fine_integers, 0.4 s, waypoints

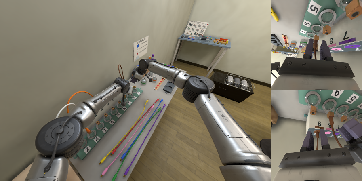R 742 -256 147, 31 40 -86, -85 52 -6, 23. L 675 -179 109, 40 -32 -86, 66 75 2, 23. Base. Camera 232 -35 611, 62 -30 -73, -43 -90 0
74178,-25643,14723,-13103,22924,2716,2271,67528,-17928,10944,9300,24516,-2297,2269,0,0,0

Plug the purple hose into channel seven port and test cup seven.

66279,-29876,15435,-17551,23043,-1046,2271,64144,-19762,11595,10849,26284,-922,2269,5,-5,-2
